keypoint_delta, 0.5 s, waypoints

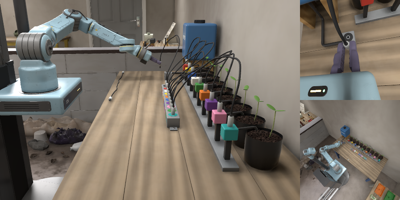R 46 259 1442, 88 47 -1, -1 -1 -100, 11. Base. Camera 359, 0 31 95, 100 1 0

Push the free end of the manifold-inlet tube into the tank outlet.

R545516504499500488499500511
